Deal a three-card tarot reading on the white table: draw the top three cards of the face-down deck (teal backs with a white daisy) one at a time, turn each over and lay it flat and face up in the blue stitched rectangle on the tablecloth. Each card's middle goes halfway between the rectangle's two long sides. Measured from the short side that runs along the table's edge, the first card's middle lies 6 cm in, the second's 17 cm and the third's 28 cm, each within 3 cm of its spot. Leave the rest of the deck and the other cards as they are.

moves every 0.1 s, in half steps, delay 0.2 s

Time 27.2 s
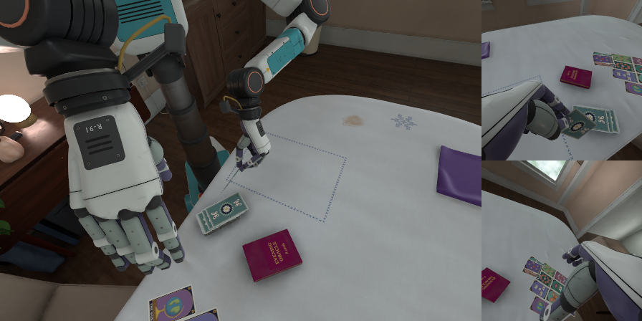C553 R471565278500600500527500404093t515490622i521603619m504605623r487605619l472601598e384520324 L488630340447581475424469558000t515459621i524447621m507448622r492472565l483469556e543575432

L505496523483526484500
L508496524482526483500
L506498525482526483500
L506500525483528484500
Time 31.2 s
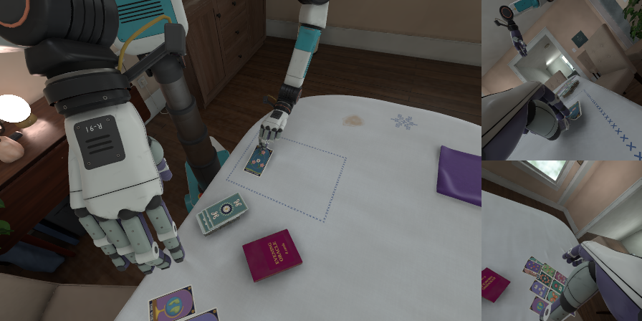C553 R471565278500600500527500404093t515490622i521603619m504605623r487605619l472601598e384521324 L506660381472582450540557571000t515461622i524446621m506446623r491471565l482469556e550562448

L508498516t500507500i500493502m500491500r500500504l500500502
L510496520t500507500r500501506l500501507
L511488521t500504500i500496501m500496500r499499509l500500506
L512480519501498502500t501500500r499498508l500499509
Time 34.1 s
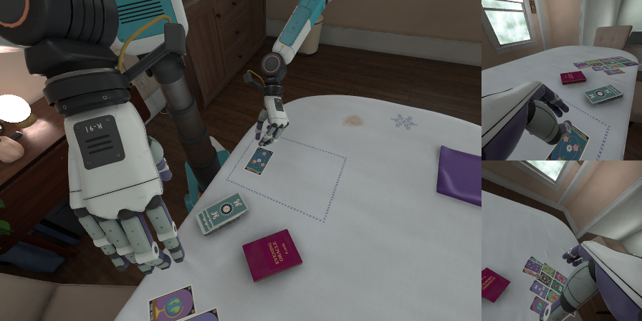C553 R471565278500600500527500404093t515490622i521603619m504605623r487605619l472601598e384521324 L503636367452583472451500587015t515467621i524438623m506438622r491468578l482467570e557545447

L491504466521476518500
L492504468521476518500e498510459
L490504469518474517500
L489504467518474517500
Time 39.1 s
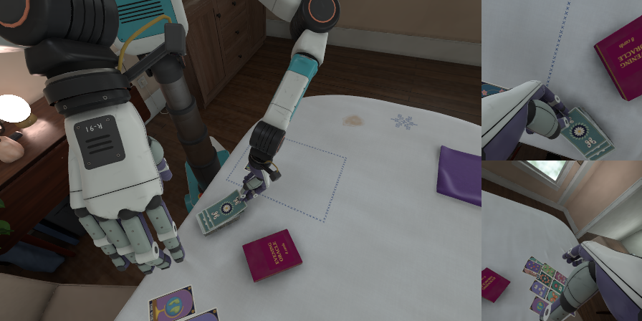C553 R471565278500600500527500404093t515490622i521603619m504605623r487605619l472601598e384521324 L486655327427556462450417474000t515458621i524446621m506447622r491470573l484469563e540567402

L482440490505500490500r500501496
L481438493507500489500r500501496l500500498
L487452494505500490500r500500496l500499498
L493478497
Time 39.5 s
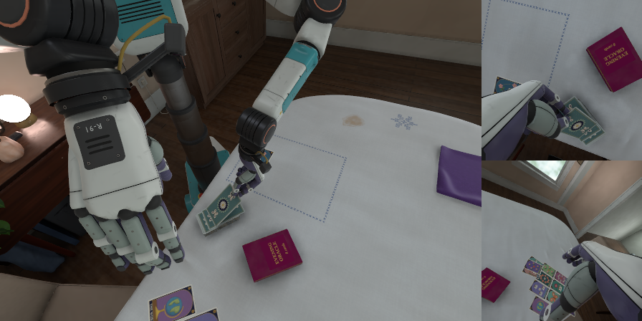C553 R471565278500600500527500404093t515490622i521603619m504605623r487605619l472601598e384521324 L482642326431563464444422471000t515458622i524446621m506448622r492471568l483470559e542562400

Lr500500497
hold
Lr500500497
hold
hold
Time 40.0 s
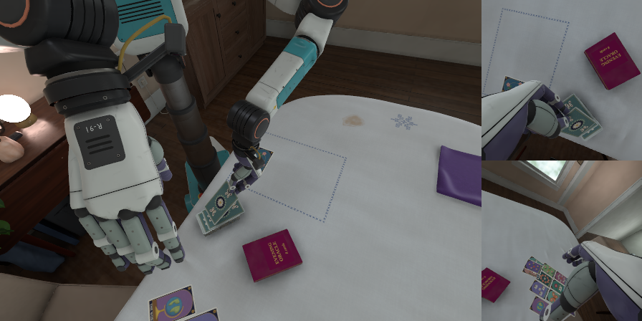C553 R471565278500600500527500404093t515490622i521603619m504605623r487605619l472601598e384521324 L481638325433566465442425470000t515458622i524446621m506448622r492471565l483469556e541560397

Le494524513
L498498501e487544525
Le484548527
Le481548526
L500500500e478548525
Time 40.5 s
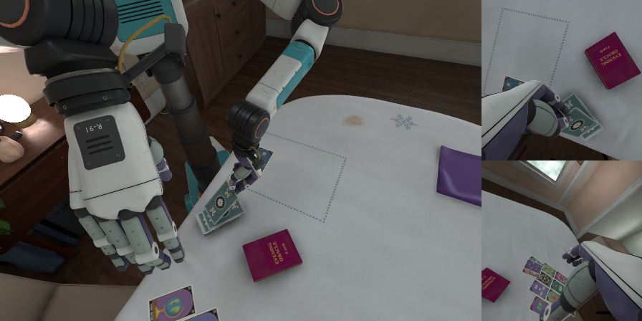C553 R471565278500600500527500404093t515490622i521603619m504605623r487605619l472601598e384520324 L481638325433566465442425470000t515458622i524446621m506448622r492471564l483469556e540565400

L500500500500500500500e475548525
Le472548522
Le467548523
Le464546522
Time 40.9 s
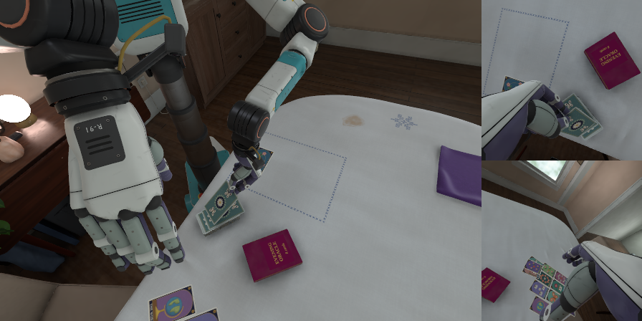C553 R471565278500600500527500404093t515490622i521603619m504605623r487605619l472601598e384521324 L481638325433566465442425470000t515458622i524446621m506448622r492471564l483469556e535575406

Le461546520
Le455544519
Le452544518
Le450540514
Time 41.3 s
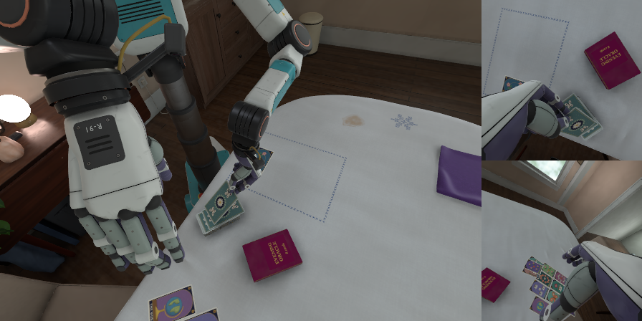C553 R471565278500600500527500404093t515490622i521603619m504605623r487605619l472601598e384521324 L481638325433566465442425470000t515458622i524446621m506448622r492471564l483469556e528585410

L505494504494508494500e473522514
L509488506487520487500
L512486509482526483500
L512484509482528483500
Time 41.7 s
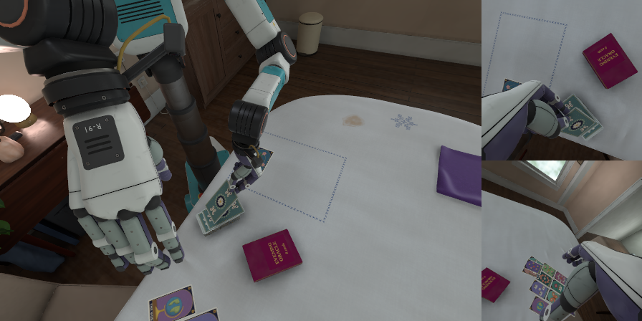C553 R471565278500600500527500404093t515490622i521603619m504605623r487605619l472601598e384520324 L482637326433567466438426475000t515458622i524446621m506448622r492471564l483469556e519593414

L512484509482526483500
L514484508482526483500
L514486510483528484500
L515488512483526484500
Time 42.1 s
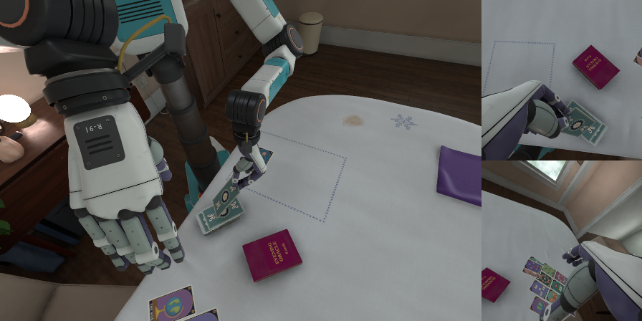C553 R471565278500600500527500404093t515490622i521603619m504605623r487605619l472601598e384520324 L485634328436571471426433499000t515458622i524446621m506448622r492471564l483469556e524591418

L516490511483526484500
L516492511483528484500
L516492511482526483500
L515494512482526483500
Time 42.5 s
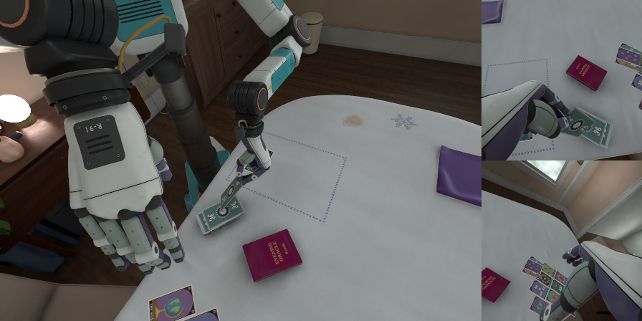C553 R471565278500600500527500404093t515490622i521603619m504605623r487605619l472601598e384520324 L488632330439575474421444524000t515458622i524446621m506448622r492471564l483469556e530587423

L516496514483526484500
L518494514483526484500
L521496515482526483500
L521496515482528483500
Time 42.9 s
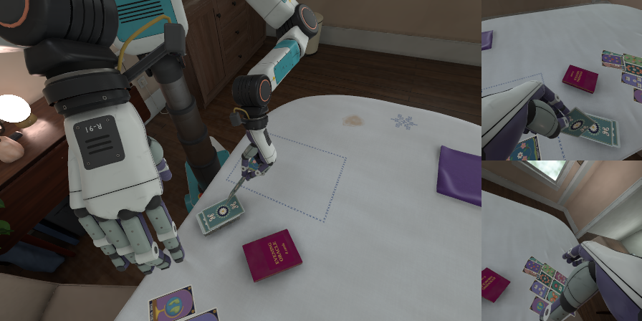C553 R471565278500600500527500404093t515490622i521603619m504605623r487605619l472601598e384520324 L492631333445580476421459547000t515458622i524446621m506448622r492471564l483469556e535583430

L521496515483528484500
L522498517483526484500e527466528
L522498517482526483500e527464528
L522498517482526483500
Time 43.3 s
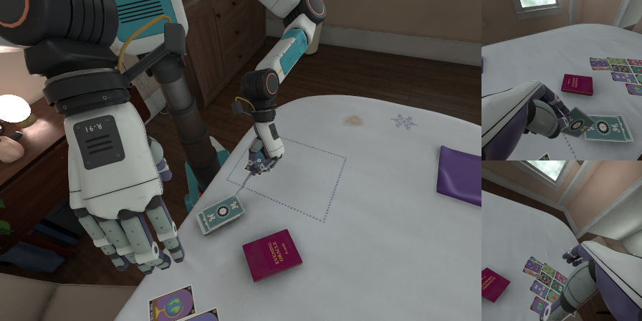C553 R471565278500600500527500404093t515490622i521603619m504605623r487605619l472601598e384520324 L497630336450583476430477567000t515458622i524446621m506448622r492471564l483469556e541577437

L522496517483526484500
L522498517483526484500
L522500517483526484500
L522498517483526484500
